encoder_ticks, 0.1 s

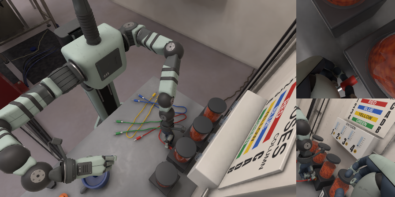R joints 136 78 67 96 52 -45 -78, 468 -303 285, -2 52 -85, 76 57 33, 14, tips 14 21 90, 15 58 91, 6 37 62, -9 34 56. L joints 102 1 62 77 47 -4 98, 567 -77 33, 39 -74 -54, 4 -58 82, 2, tips 14 -28 89, 16 -48 91, 6 -38 53, -8 -36 47. Torso joints 730. Base. Camera 675 -316 861, -38 40 -83, 75 66 -3
3591,2941,2808,3135,2642,1535,1157,14,14,21,90,15,58,91,6,37,62,-9,34,56,3212,2064,2750,2925,2584,1999,3166,2,14,-28,89,16,-48,91,6,-38,53,-8,-36,47,730,0,0,2048

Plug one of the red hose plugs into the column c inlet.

3587,2937,2806,3130,2638,1533,1156,14,15,21,90,14,58,91,6,37,63,-9,34,56,3207,2052,2743,2883,2580,1979,3149,0,18,-44,81,19,-33,81,6,-38,53,-8,-36,47,730,0,0,2048
